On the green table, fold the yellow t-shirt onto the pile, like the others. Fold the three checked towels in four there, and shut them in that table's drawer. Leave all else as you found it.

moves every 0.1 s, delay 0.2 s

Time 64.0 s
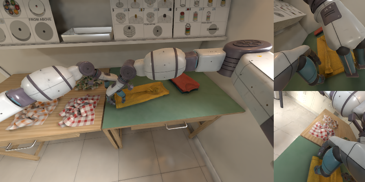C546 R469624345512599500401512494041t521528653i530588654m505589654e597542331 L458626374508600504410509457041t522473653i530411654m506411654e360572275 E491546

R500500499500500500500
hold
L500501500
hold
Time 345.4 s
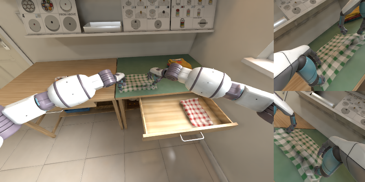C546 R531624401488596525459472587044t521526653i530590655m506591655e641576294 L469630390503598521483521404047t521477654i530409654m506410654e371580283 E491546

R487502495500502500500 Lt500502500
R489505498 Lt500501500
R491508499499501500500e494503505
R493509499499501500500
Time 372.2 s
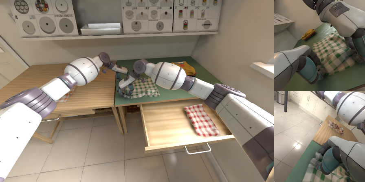C546 R481631369502600500401502489019t523544650i530582653m506585653e602586319 L473632407509600502403509479021t523458650i530417653m506416653e395577303 E491546

R504504501t500504500m500496500 L501505501t500494499i500507499m500503500
R504504502t500504500i500493499 L502505501m500503499
R504505502t500504499i500493498m500497499 L502505501t500494499i500507499
R504505501t500504499i500493498m500496499 L502504501t500494499i500506499m500503500
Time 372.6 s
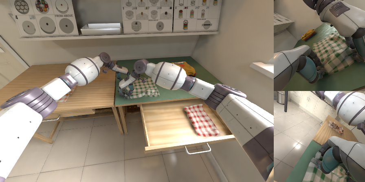C546 R482631369502600501401502489010t523548649i530577653m506580653e603586319 L473632407509600502403509479016t523456650i530420653m506419653e396577304 E491546

R505504501 Li500506499m500503500
R505504501i500494499 L502505501t500494499m500503500
R504505501t500502500i500494499m500498500 L502505501t500494499i500506499m500503500
R504505501t500503500 L502505501t500493498i499506499m500503500
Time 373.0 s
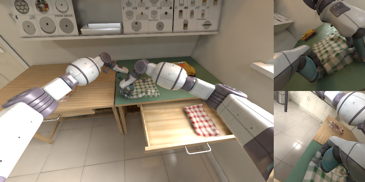C546 R483632369502600501401503489003t522552649i530575653m506577652e603586318 L474632407509600502403509479011t523454650i530423653m506422653e397577304 E491546

R504505502i500493498m500498500 L502505501t500492498m500503500
R505505502t501504499m500497500 L503505502t500491497i500506498m500503499
R505505501i500492498 Lm500503499
R505505501m501497499 L503505501i500506498m500503499
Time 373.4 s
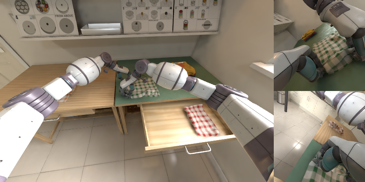C546 R483631369502600501401502489002t522552650i530575653m506576653e604586318 L475632408509600502403509478009t523454651i529426653m506424653e397577304 E491546

R504505501t500504498 L502504501i500505499
R504506501t500505498i499492498m500497499 L502504501
L502505501
R503505501 Lt500493498m500502500
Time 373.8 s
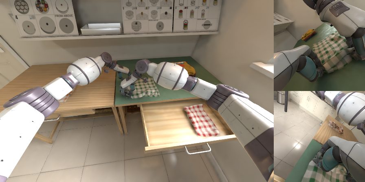C546 R484631369502600501401502489001t523553650i530574653m506574653e605586318 L476632408509600502403509479004t523451650i530428652m506426653e398577304 E491546

Ri500492498
hold
R503506501i500492498 Lt500492498i499505499
hold
hold
Rm501497499 Lt500491497i500506498m500503499
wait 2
R503502501 L502501501
R503497502 L503497501499501501500
R503492502499500500500i500492497 L504493501499501502500
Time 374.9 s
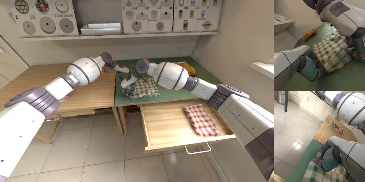C546 R484631369502600501401502489000t522552650i530573654m506573653e605586318 L476632408509600502403509478003t523451651i530428653m506427653e398577305 E491546

R502488501499500501500t501506499 L504489500500500502500i500506498
R502486501500500501500 L504486499500500502500
R503486502500500501500 L505485500499500502500
R505486502500500502500t501506498i500492498m500498500 L507485501499500503500
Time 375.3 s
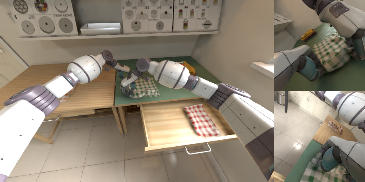C546 R485628369502600500401502489000t522552650i530572653m506572653e605584317 L477629407506600501402506479002t523451651i530429653m506428653e398575305 E491546

R506486502t501506498 L509486501499500503500
R508486502499500502500t501507498m500498500 L509487501500501503500
R508487502i499491497m500498499 L509487501500500503500
R508489502500500502500t501508497m500498499 L509488501499500503500
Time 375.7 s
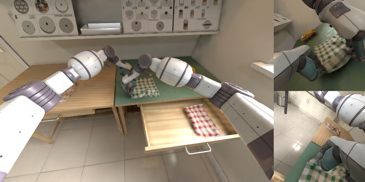C546 R487622370500600500401500489000t522553651i530572654m506571653e607582317 L480623408502600500402502479002t523451651i530429653m506428653e400571307 E491546

R507491502m500498500 L510490501e507488506
R508493502500500501500i500490497 L509492501500500502500e505490505
R507493501499500501500 L507493501500500502500
R504496500m500498499 L505497500
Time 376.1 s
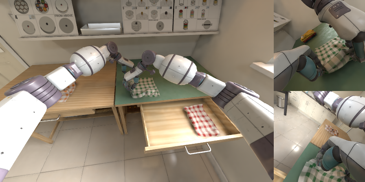C546 R490617371497600500401497489000t522553651i530572654m506570652e610581317 L484618408499600499402499479002t523451651i530429653m506428653e403567310 E491546

Rt501509497 L502498501
hold
hold
R500500500
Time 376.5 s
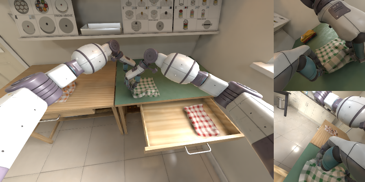C546 R492615371496600499401496489000t522552651i530571654m506569653e611580316 L486616408497600499402497479002t523451651i530429653m506428653e404565311 E491546

hold
hold
R506497501500500503500 L505498500499500503500
R512495501500500505500e514499492 L511495501499500505500
R516494501500500506500 L516493502499500505500
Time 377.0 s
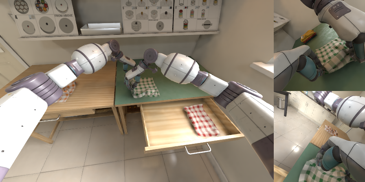C546 R493615371496600499401496489000t522553651i530571654m506569652e612580316 L486616408496600499402496479002t523451651i530429653m506428653e405565311 E491546

R516494502500500506500 L516494502499499505500
R516496502499500506500 L516495502499499506500
R517497502499500506500 L516497502499500506500
R519498503499500507500 L519498502499500506500
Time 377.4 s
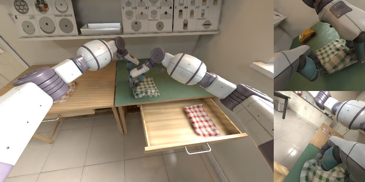C546 R498612372487599499401487489000t522553651i530571654m506569652e617581312 L492613409489599497403488479002t523451651i530429653m506428653e411561314 E491546

R521499503499500507500 L520498503499500507500
R521502502499500507500 L522500503498500508500e530486509
R522504502499500507500 L523504502498500508500
R523507503499499507500e514504485 L523507503499500508500
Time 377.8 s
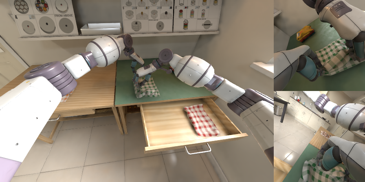C546 R506611373477597498403477490000t522553651i530571654m506569652e624583306 L499612410479598495405479479002t523451651i530429653m506428653e421557318 E491546

R524509504499500506500 L523510503499500507500
R522511503499500506500 L522511503499500507500
R520512502499500505500 L521512503499500506500
R518512502499500504500 L519511503499500505500
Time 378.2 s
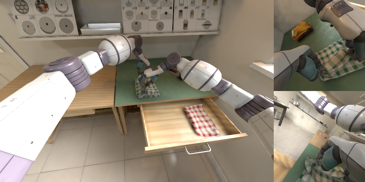C546 R516614374467594497406467490000t522553651i530571654m506569652e630585300 L509616411468595493408468480002t523451651i530429653m506428653e436553322 E491546

R516512502499500504500 L517512502499500505500
R514512502500500503500 L514512502500500504500
R513513502500500503500 L513512502500501503500
R511512501 L511513502500501503500
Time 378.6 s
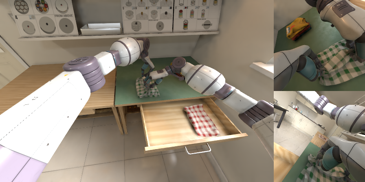C546 R523619375461592496409460490000t522553651i530571654m506569652e633589294 L516621412461592491410460480002t523451651i530429653m506428653e452553322 E491546

R509513501499500502500 L510513501500500503500
R508512501500500502500 L509512501
R507511501 L507510502500500501500
R504506501e502499499 L504506501
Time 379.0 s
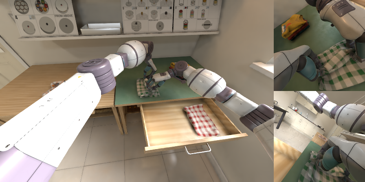C546 R528625376457590495410457490000t522553651i530571654m506569652e634592291 L521626413458590490412457481002t523451651i530429653m506428653e463555321 E491546

Re502498500
R500500500500500500500 L500500500
hold
hold
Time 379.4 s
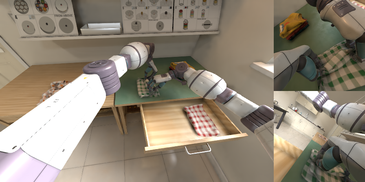C546 R529627376457590496411456490000t522553651i530571654m506569652e635592290 L522628413457590490412456481002t523451651i530429653m506428653e468556321 E491546

R500499500t501507498i499491497m500499500
R500499500500500499500t501506498i499492497 L500499500501500499500t500492498
R499499500500500498500t501502500i499494498m500501501 L499498500501500498500
R499499500500500498500t500495501i500498499m500503501 L498498500500500498500t500493498i500505499
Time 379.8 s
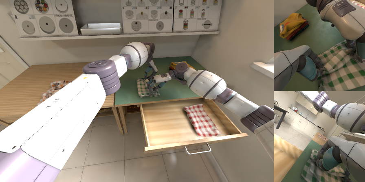C546 R529626376457590496411456490000t521553651i530571654m506569653e635592290 L522628413457590490412456481002t523451651i530429653m506428653e467556321 E491546

R499499499500500498500t500487502i500505500m500507501 L499499500500500498500t500497499i500503499m501500500
R500499499t500491502i500502500m499503501 L501499500501500498500t499504501i500499501m500498501
R500499500500500498500t500490502i500506501m500505501 L500499500501500498500t499512502i500493501m500493502
R500499500t500497501i500502501m500502501 L499499500500501498500t499510502i500495501m500496501
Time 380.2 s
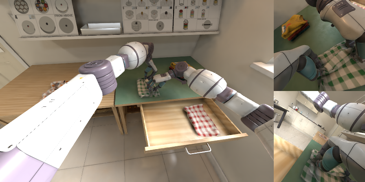C546 R529626376459591496409459490007t521546652i530572654m506573654e635591291 L522628413460591491411459480002t523451651i530429653m506428653e464556321 E491546

R499498500500500498500t500495500i500505500m500505500 L499499500500501498500t499510502i500493501m500494501
Rt500494500i500506500m500507500 L500499500500500498500t500507500i500494500m500495500
R500499500500500499500i500506500m500506500 Lt500505500i500495500
hold
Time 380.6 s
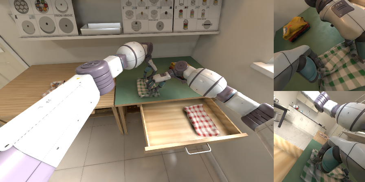C546 R529626376462592496408462490018t521539653i530577655m506577654e635590292 L522627413462592492410461481020t521462653i530422655m506422654e461557321 E491546

hold
hold
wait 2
R499496500500500496500 L499497499501500495500e481500501
R498493500501500491500 L498494498502500491500t500501500i500499500m500499500
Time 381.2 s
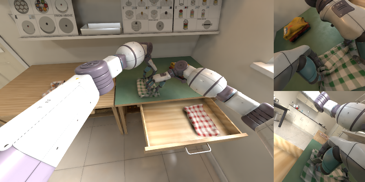C546 R529626376462593496408462490027t521535654i530582655m506582655e635590292 L522627413463593492409462481027t521466653i530418654m506418654e460557321 E491546

R495491500502500488500t500499500i500501500m500501500 L494492498503500488500
R494492500502500486500i500500499m499500500 L495493498503499486500m500499500
R494493501502500485500t500498500i500501500m500501500e493481517 L494495498503499485500t500501500
R493495501502500484500 L494496497503500483500
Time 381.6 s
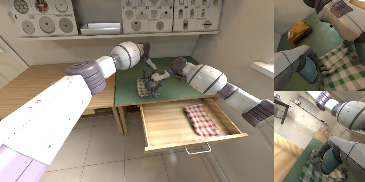C546 R529623376473596497404473490027t521534654i530582655m506582655e635586295 L522625412473596495406473480028t521466653i530417654m506418654e449558322 E491546

R491497501502500483500 L492498496503500482500
R489500502502500482500 L489501496503500482500
R487501503502500484500 L488503496503500484500
R487503502502500486500 L487505496503500485500
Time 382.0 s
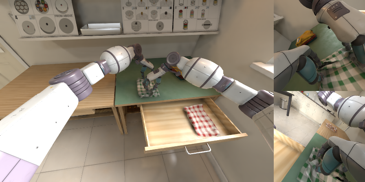C546 R527622376496600499401496489030t521533654i530583655m506583655e631580302 L521624411496600500402496479029t521467653i530417654m506417654e432567319 E491546

R487504501501500487500 L488505496503500487500e474523486
R489504501501500489500 L489505496502500489500
R493503501501500494500 L493504497501500494500
hold
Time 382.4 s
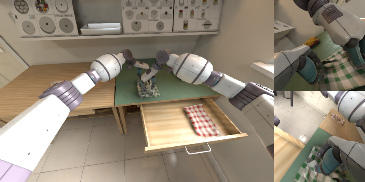C546 R522623377519598502402519489030t521533654i530583655m506583655e622576311 L517625410518598505404519479029t521467653i530417654m506417654e419578312 E491546

L501500500
L501500500500500500500
hold
hold
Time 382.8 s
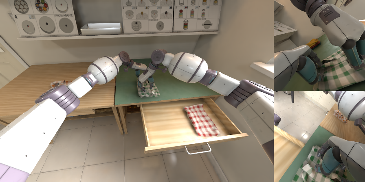C546 R521624377524597502404524490030t521533654i530583655m506583655e619576313 L515625409523597506405524479029t521467653i530417654m506417654e417580311 E491546

L499501500
R500500500
L500501500
hold
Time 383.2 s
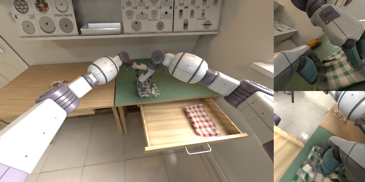C546 R521624377524597502403524490030t521533654i530583655m506583655e620576313 L515625409523597506405524479029t521467653i530417654m506417654e417581310 E491546

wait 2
R503499500500500498500 L504498501500500498500
R506497500500500496500 L507496503500500496500
R509496500501500495500e501490503 L510496504501500495500
R511497500501499494500 L511497505501500494500
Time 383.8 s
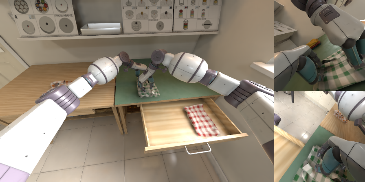C546 R521623377525597502404525490030t521533654i530583655m506583655e619575313 L516625409525597506405525479029t521467653i530417654m506417654e417581310 E491546

R512499500501499494500 L512499504501500494500
R511502499500500495500 L512502505501500495500
R510504499500500496500 L510505504501500496500
R508506499501500497500 L508506503501500497500
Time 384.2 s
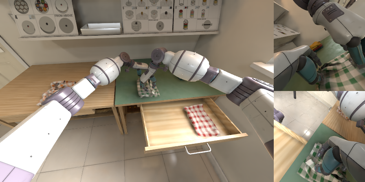C546 R526622377533594504406533489030t521533654i530583655m506583655e620572314 L521624411533594506408533480029t521467653i530417654m506417654e421584311 E491546

R505505500500500498500 L505504501501500498500
R502501500500500499500 L502501500
hold
hold
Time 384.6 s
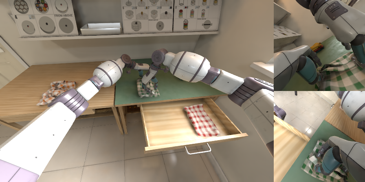C546 R530624377537593504408537489030t521533654i530583655m506583655e621572313 L524626412537593507409538480029t521467653i530417654m506417654e425586310 E491546

hold
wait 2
L501500500
R501500500
hold
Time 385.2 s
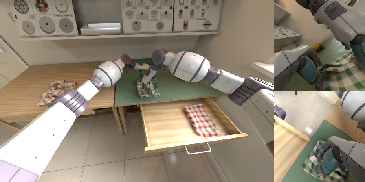C546 R530624377537593504408538489030t521533654i530583655m506583655e621572313 L524626413537593508410538480029t521467653i530417654m506417654e424587310 E491546

hold
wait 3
R500501500
hold
R502501501 L502501501
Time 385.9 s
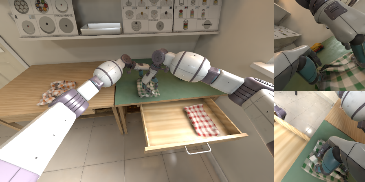C546 R530624377537593504408538489030t521533654i530583655m506583655e621572313 L525626413537593508410538480029t521467653i530417654m506417654e425586310 E491546

R506500501 L506501501
R508500501 L509501501
R509500501 L509501502
R509501501 L509500502
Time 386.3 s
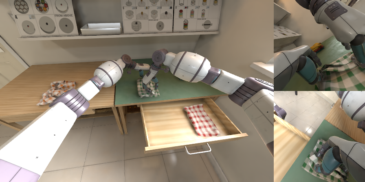C546 R532625377537593504408538489030t521533654i530583655m506583655e622572312 L526626413537593508410538480029t521467653i530417654m506417654e426587311 E491546

R509501501 L509500502
R508500501 L509500502
R508500501 L509501502
R509501501 L509500501
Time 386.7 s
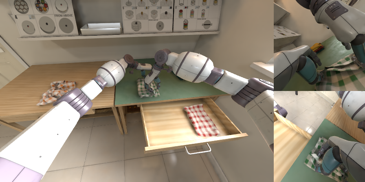C546 R535625377537593504408538489030t521533654i530583655m506583655e624572311 L530626414537593507410538480029t521467653i530417654m506417654e430586311 E491546

R509501501 L509500501
R509500501 L508500502
R509500501 L509501502
R509500501 L509501502
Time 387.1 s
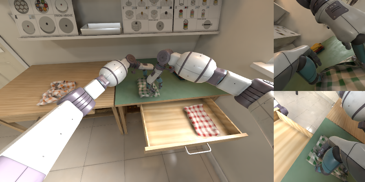C546 R539625378537593504408538489030t521533654i530583655m506583655e626571309 L533627414537593507410538480030t521467653i530417654m506417654e433586312 E491546

R509501501 L509501502
R509501501 L508501502
R509500501 L509501502
R508500501 L509500502
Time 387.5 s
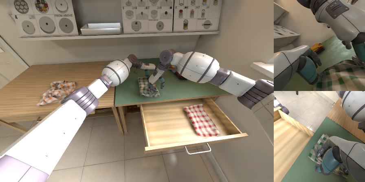C546 R543625378537593504408537489030t521533654i530583655m506583655e629571308 L537627415537593507410538480030t521467653i530417654m506417654e437585313 E491546

R508501501 L509500501
R507501501 L506501501t501500500
L503500501
hold
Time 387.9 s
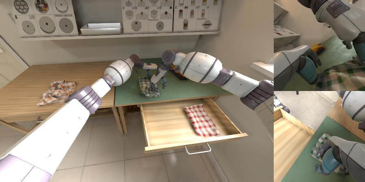C546 R547625379537593504408537489030t521533654i530583655m506583655e630571306 L541627416537593507410538480030t521467653i530417654m506417654e441585314 E491546

hold
Lt499500500
hold
R500497500 L502498500
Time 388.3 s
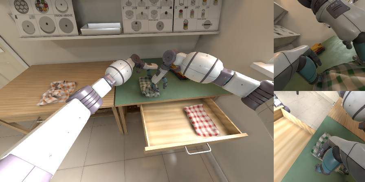C546 R548625379537593504408538489030t521533654i530583655m506583655e631571306 L542627416537593508410538480030t522467653i530417654m506417654e442584314 E491546

R500493500 L504494500
R500492500500501500500 L507492501
R500493500 L509494501
R500495500 L512496501
R500495501 L513497502e509492503
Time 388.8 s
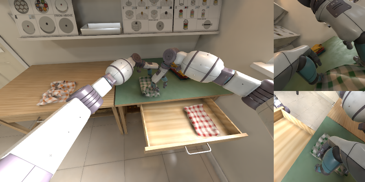C546 R548623379537593504408538490030t521533654i530583655m506583655e631570306 L543625416537593508410538480030t521467653i530417654m506417654e443583314 E491546

R500495500 L515498503e510488504
R499494500 L517498503501500501500e512486505
R498494500 L514497502e508487504
R497493500500500501500 L506494501500500501500e501488503
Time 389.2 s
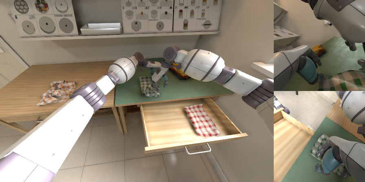C546 R547621379537593504408538490030t521533654i530583655m506583655e631569306 L549624417537593508410538480030t521467653i530417654m506417654e447580316 E491546

R494492500499500504500t501499500i500501500m500501500 L496490499499500502500t500501500i500499500m500499500e492486504
R491490500499500506500 L490484498499500504500e485482505
R490491500499500507500t500498500i500502500m500502500 L487482498499500506500t500502500i500498500m500498500e484480504
R489493500499500508500 L485485497499500506500
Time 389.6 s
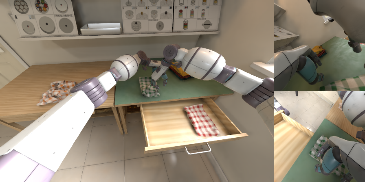C546 R546618379536593504407536490030t521533654i530583655m506583655e631569307 L552622417535593508409536480030t521467653i530417654m506417654e448574318 E491546

R488496500499500508500m500502500 L484490497498500506500m500498500
R488499500499500507500m500501500 L483496498498500506500i500499500m500499500
R488500500499500506500t500499500i500501500m500501500 L484500498498500505500t500501500i500499500m500499500
R487501500500500506500 L483500498499500505500
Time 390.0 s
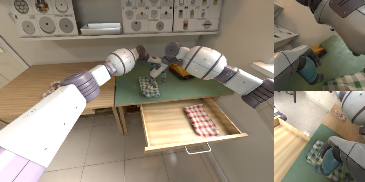C546 R540615379524597502404524490034t521531654i530585655m506585655e631570307 L545615416526596506406527480034t521469653i530415654m506415654e441567320 E491546

R487501499500500506500i500501500m500501500 L482499498499500505500t500502500i500499500m500499500
R487500499499500505500 L482500497499500505500
R487500500499500505500t500499500i500501500m500501500 L483502497498500505500i500499500m500499500e491491501
R487501500500500505500 L482502498498500505500
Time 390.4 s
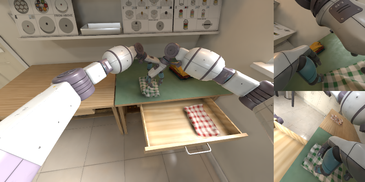C546 R535615379515599502402516489036t521530654i530586655m506586655e630572306 L537615415519598505404520479035t521470653i530414654m506414654e436564320 E491546

R488502499500500504500m500501500 L482501498499501505500i500499500m500499500
R488503499500500504500t500499500e498502501 L483502497499501504500
R488502499500500504500 L483503497499500504500
R489502499500500503500 L484504498499500504500
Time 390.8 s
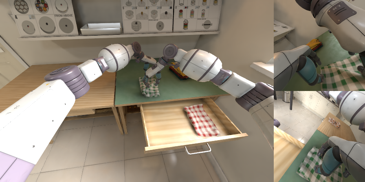C546 R529615378509600501401509489037t521529653i530587655m506587655e628575307 L529616414512599503403512479037t521471653i530413654m506413655e432562320 E491546

R489503499499500503500i500501500 L485503498499500504500t501501500
R490503499 L485504498499500503500
R490503499500500502500 L485504498499500503500
R490503499500500502500 L485504498499500503500e492495499
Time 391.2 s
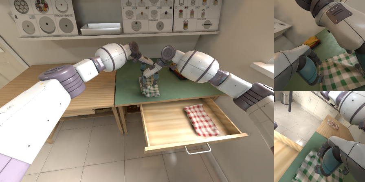C546 R523616378504600500401504489038t521529653i530587655m506588655e626576308 L522617413506600502402506479038t521471653i530413654m506413655e428560319 E491546

R491504499500500502500 L486504498499500503500
R492504499 L486504498499500503500
R493503499500500501500 L490504498
R496501500 L495502499
